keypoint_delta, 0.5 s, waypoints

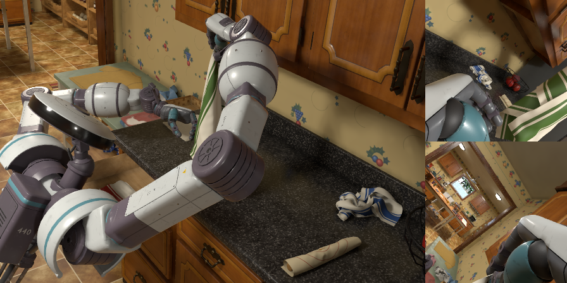R 40 469 1498, -3 73 69, -51 -60 62, 0, tips 19 51 153, 30 63 155, 6 63 153. L -51 852 1634, 15 26 -95, -99 -1 -16, 27, tips 21 -35 153, 30 -82 155, 6 -82 155. Base. Camera 1957, 3 47 88, 100 -6 0

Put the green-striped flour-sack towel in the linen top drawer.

R509497500483501499479502496t506534485i498477489m501491495 L531498499467497503477496491t500501500i500500500m500500500 B500500500
